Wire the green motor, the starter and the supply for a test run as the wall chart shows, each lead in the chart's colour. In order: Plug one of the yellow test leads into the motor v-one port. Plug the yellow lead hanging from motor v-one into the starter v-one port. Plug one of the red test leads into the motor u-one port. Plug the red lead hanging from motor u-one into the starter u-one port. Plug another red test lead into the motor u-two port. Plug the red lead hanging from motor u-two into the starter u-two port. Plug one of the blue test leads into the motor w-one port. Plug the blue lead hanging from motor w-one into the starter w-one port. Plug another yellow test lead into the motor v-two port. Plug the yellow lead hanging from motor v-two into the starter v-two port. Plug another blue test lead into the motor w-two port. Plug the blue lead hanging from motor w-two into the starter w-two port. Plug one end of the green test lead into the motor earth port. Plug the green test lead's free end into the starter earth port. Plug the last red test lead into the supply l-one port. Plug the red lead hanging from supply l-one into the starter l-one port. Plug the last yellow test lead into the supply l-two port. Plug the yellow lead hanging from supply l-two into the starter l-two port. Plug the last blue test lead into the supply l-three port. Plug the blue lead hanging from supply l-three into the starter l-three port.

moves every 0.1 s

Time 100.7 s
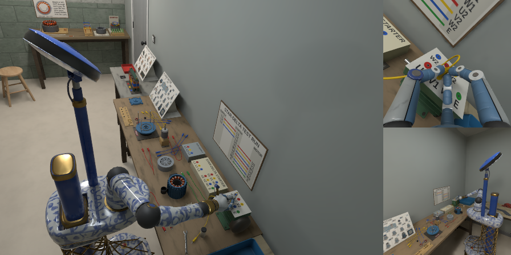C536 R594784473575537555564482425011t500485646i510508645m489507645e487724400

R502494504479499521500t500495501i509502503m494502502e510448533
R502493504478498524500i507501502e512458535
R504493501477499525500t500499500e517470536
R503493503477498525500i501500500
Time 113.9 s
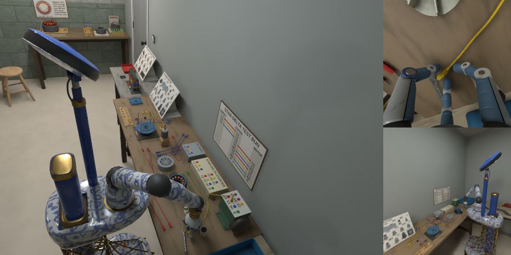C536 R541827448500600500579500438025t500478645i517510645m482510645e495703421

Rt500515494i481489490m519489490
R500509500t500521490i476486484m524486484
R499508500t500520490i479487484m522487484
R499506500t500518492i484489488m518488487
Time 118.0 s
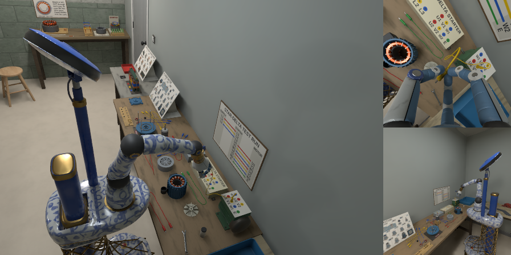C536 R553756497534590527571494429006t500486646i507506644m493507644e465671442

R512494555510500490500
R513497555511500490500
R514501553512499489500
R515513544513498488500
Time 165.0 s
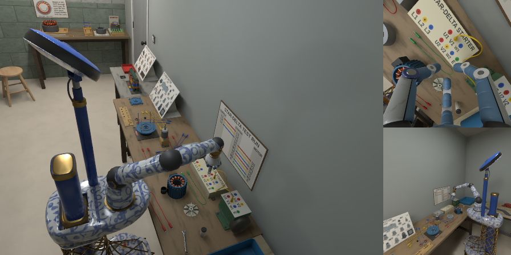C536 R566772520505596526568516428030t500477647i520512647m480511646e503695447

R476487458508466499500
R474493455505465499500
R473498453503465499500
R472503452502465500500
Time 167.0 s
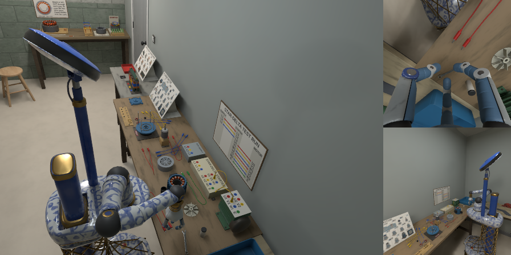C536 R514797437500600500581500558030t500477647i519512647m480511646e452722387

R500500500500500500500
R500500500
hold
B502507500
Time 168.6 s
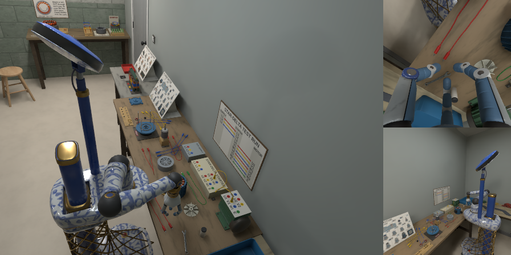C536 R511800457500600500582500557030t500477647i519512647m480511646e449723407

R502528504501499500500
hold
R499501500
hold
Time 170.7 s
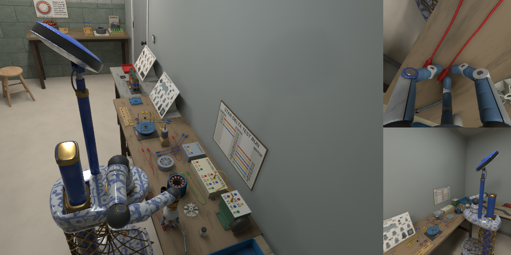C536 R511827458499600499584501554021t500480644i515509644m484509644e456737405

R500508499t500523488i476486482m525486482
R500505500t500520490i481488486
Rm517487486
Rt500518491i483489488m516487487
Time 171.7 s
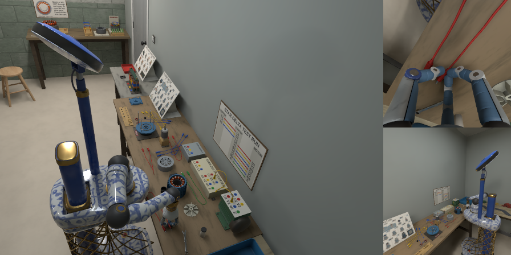C536 R510827457499600499584501554004t500486643i506505640m494507641e455737405

R501486501t500521488i480486484m520485483e496494500
R499482501t500521488
R499479500
R500478500t500522487i479486483m521485482
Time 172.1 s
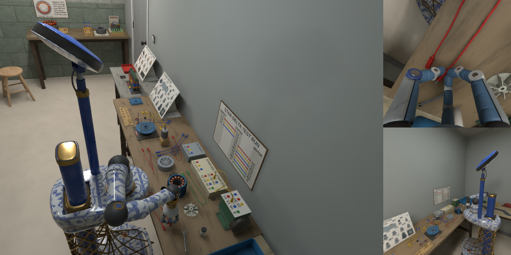C536 R510822457500600500584500554004t500487643i505505641m494507642e453733405

R500485500
hold
Rt500520489i481486485m519485484
R500500500t500515493i487490491m513489490
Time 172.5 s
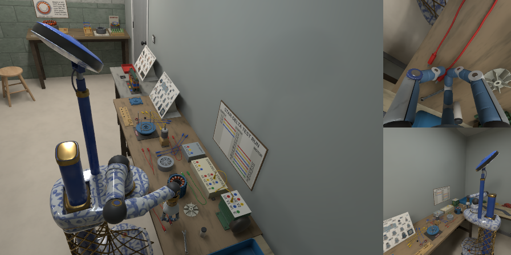C536 R510816457500600500584500554003t500487644i505506641m494507642e452730406

Ri487490490m514489490
Rt500516491i486489489m514488489
Rt500517491m515488489
hold
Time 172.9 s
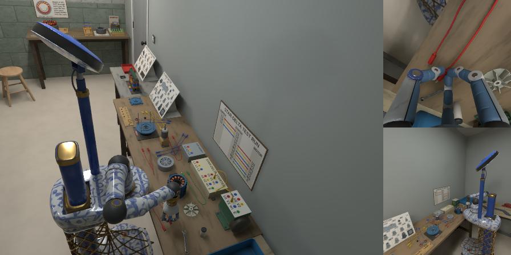C536 R510816457500600500584500554004t500487645i505506642m494507642e452730406

hold
R500487499500503501500i486489490e498495501
R502472499500506501500t500516491m514488489e496488502
R507458497500513500500t500517491i485489489m515488489e493479504
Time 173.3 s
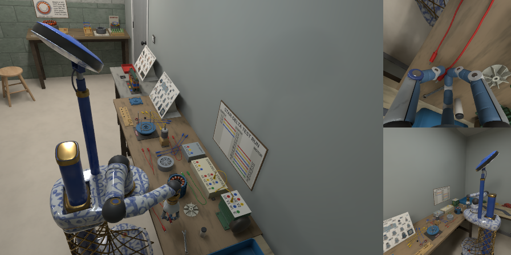C536 R511811457499600500586501550004t500487645i505506642m494507643e451728406

R512451495502520499500t500519489i482487486m518486486e492475506
R515448493503526498500t500522487i480486483m520485483e491475507
R517448493504529498500t500523486i479485482m522484481e492476508
R518448493504530498500e494476509
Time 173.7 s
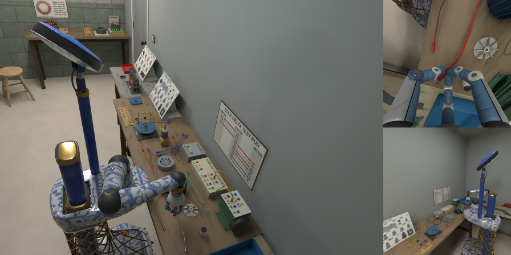C536 R516789455502600503598497518003t500487645i505506642m494507643e447717409

R519448493505531498500
R521452495504532496500
R523458499503533495500
R525466505501533492500m521484482
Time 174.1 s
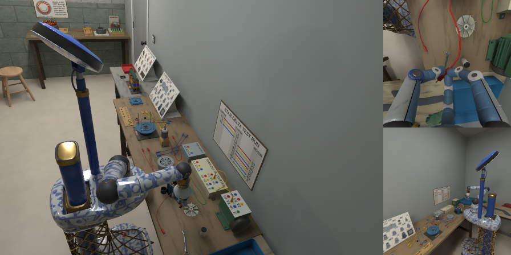C536 R525769453509599507596493473003t500488645i505506642m494507643e446707414

R526475509500533490500
R527484512500532487500
R528489514500531485500
R528493516501530484500
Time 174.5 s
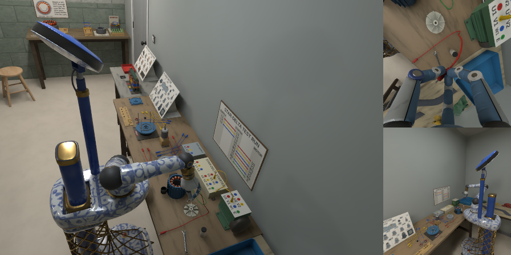C536 R537761457527596498571479432003t500488645i505506642m494507643e448695422

R528496518502529482500
R529498518504527480500
R531498519506524478500
R532499520508519476500
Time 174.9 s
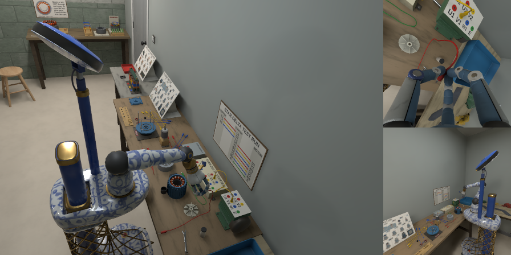C536 R551759464548587488531470410003t500488645i505506642m494507643e452685433

R532499520509514476500
R530499519509509478500
R529500517509505479500e514502504
R526501516508501481500
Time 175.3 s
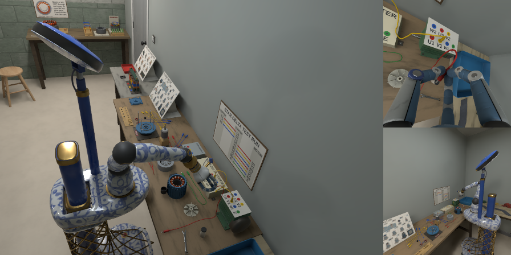C536 R564758471571570487507475403003t500488645i505506642m494507643e458681439

R524501515508498482500
R525501515507497481500
R527502515507496481500
R528503515507495480500e530554466
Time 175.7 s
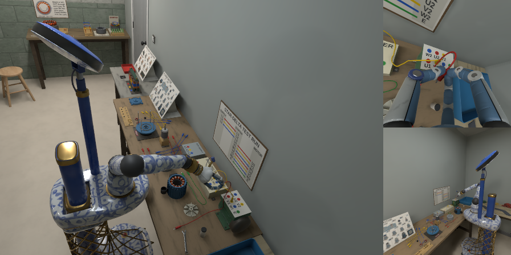C536 R576759477586551496505484401003t500488645i505506642m494507643e467692431

R528505515507493480500e529563466
R528510512505492480500
R527516509503491481500
R522528506501491484500
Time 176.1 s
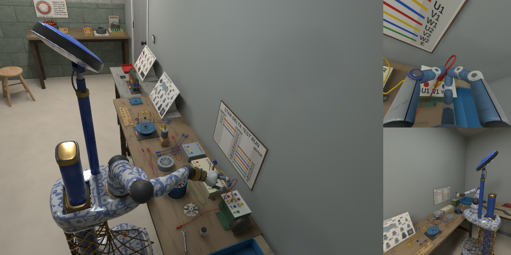C536 R588762483596527507511489401003t500488645i505506642m494507643e478718420

R515538502500492488500
R508538502499495493500e505557489
R502531501e503540495
R500518501t500520488i482487485m519486484e502520499
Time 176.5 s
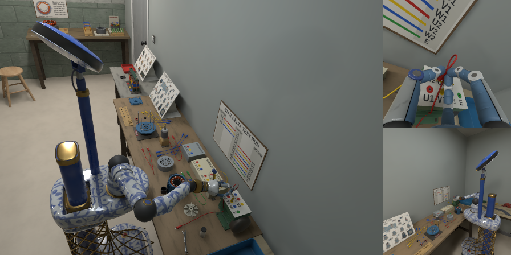C536 R592777484598517514517486402003t500488645i505506642m494507643e481740416

Rt500515492i487490491m513489490e500507499
hold
R500500499
Ri486489490
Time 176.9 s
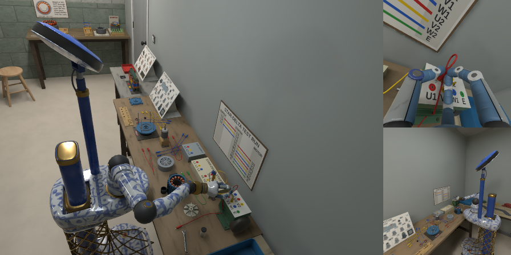C536 R592779483598517514517486402004t500487645i505506643m494507643e481742415

R499504499503500501500
R497509498507501502500
R497511498507501502500t500516491m514489489
R499509499
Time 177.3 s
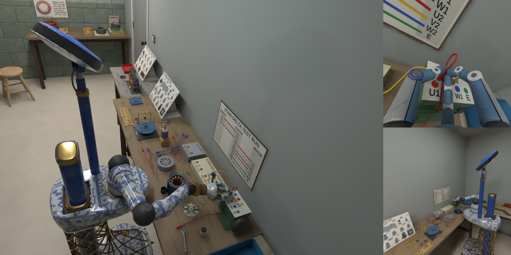C536 R591781483597518514516492402004t500487645i505506643m494507643e480746414

R501506500
R502505500
R502504499
R502504499t500518490i484488487m516487487
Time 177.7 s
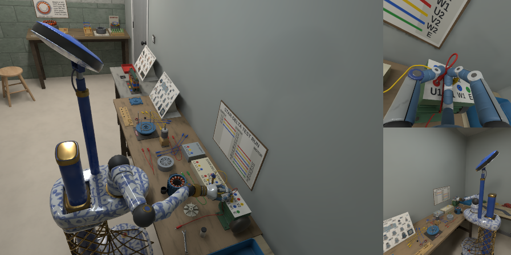C536 R591783483597517514516494401004t500487645i505506643m494507643e480747415

R501505500t500521488i481487484m519486484
R501506500t500523486i479485481m521485482
Ri478485481
Rm521484482
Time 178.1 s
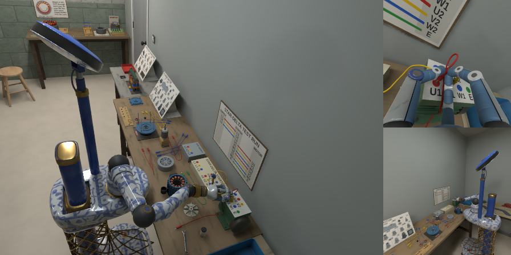C536 R592784482597517514516494401004t500487645i506506643m495507643e480748415

hold
hold
R498506500499500504500t500524485i476484479m522483480
R497506499498500508500t500525484i475483477m523483478
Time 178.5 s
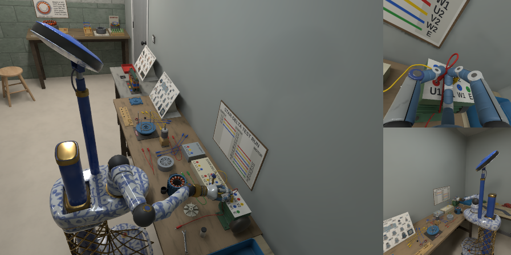C536 R591784482597520514516494401003t500487645i506506643m495507643e480747415

R496508499498499510500t500526484
R495510500498499510500
R496512500499500508500m523482478
R498513501499500506500
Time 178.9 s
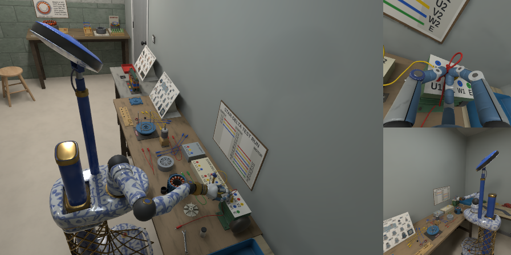C536 R590784482595529514516494402003t500491644i508509645m497508643e481737416

R499513501i473480476
Rt500522485
Rt500523485i469481473
Rt500519487i470488476m518485482
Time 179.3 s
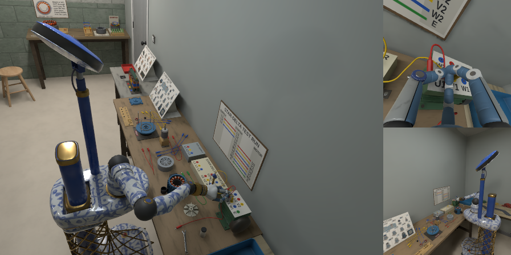C536 R590787482594531514517494402000t500494643i509500644m501505640e481737416

Rt500495504i500505503m490501507
Rt500497504i498504503m492500507
Ri496503502m493499506
Rt500503501i494500500m497498504
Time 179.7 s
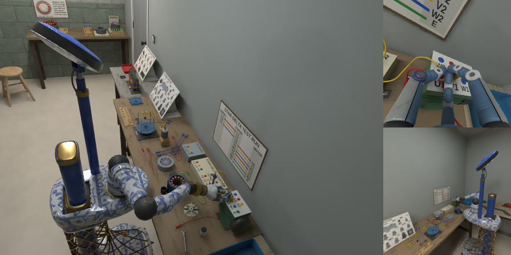C536 R590787482594532514517494402001t500491647i510503648m497505645e481737416

Rt500505500i493498499m499497502
Rt500506499i492498498m501496501
Rt500507499i491497498m502495500
Rt500507498i491497497
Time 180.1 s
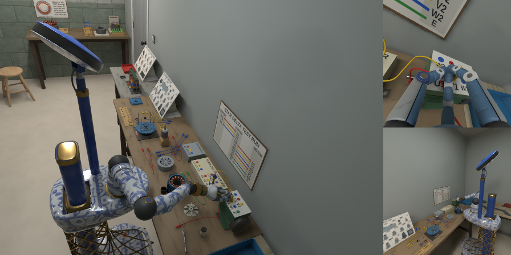C536 R590787482594532514517494402000t500493649i509503650m497505648e481736416

Rt500515491i478490486m515488488
Rt500526483i466482472m528480475
Rt500531477i460479462m533477465
Rm532477466
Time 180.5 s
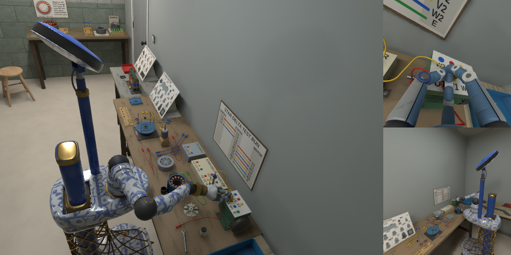C536 R590787482594532514517494402000t500496647i509500649m501506646e481737416

Rm531477467
Ri460482463
Rt500529479m529476468
hold
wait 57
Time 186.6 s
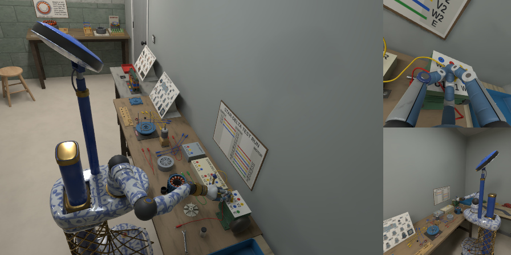C536 R590787482594532514517494402000t500496647i509500649m502506646e481737416

R490490498499499501500t500525482i464483468m526480473
R479482495498498504500t500508491i481493484m510490488
R468482491497494510500t500488499i503506496m488503499
R463490487495489516500t500482500i511510498m480507501
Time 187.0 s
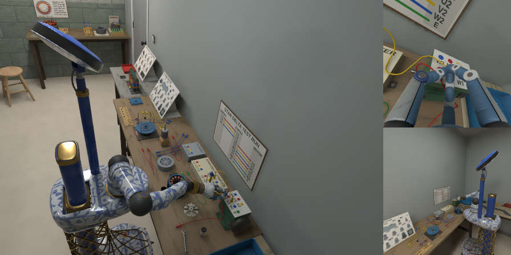C536 R582782480591538517521493403000t500493645i510500646m500507644e475725415

R463501485495486520500i511510500
R465509484495486522500i508508501m487503502
R466512482495487523500m494500501
R465513482495489523500
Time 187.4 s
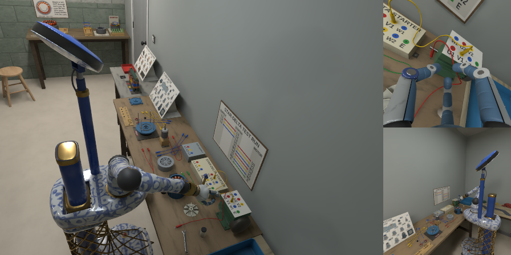C536 R567784474572562530541495409028t500478646i519511646m481511646e463697425

R463513481494492523500
R462513480492494523500
R461512480491496523500
R461512480490498522500
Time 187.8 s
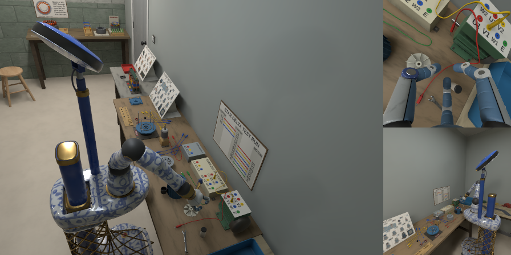C536 R550791467547584529551501414029t500477646i519511646m481511646e465678448

R458513480488500522500
R456515480486501523500
R459519481484501523500
R465524483483500521500
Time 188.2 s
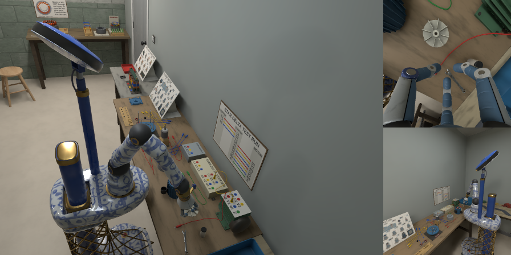C536 R534796459523596515550502414029t500477646i519511646m481511646e470674464

R478527488487499517500
R490525495493498513500
R497517498
R500506500498499503500
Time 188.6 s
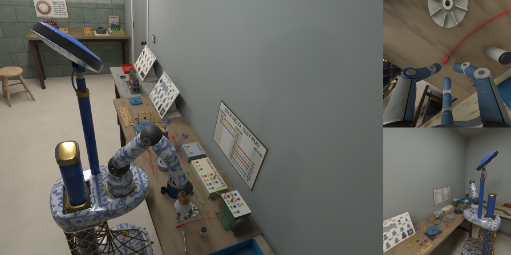C536 R526808455501600501552501414029t500477646i519511646m481511646e480678468

hold
R500500500
R500502500
R500510500
